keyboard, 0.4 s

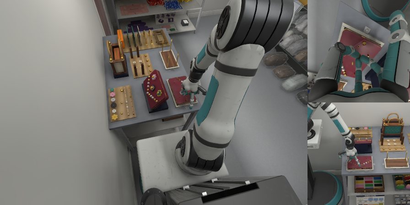R 222 738 490, 0 100 0, -96 0 26, 7, tips 0 -11 134, 100 -32 139, 7 9 134, -7 9 134, -101 -33 139. Base. Head -12 60. Camera 825, 0 87 50, 100 0 0

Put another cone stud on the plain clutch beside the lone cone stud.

> d2 f11 x7 ring 0 -1 -1
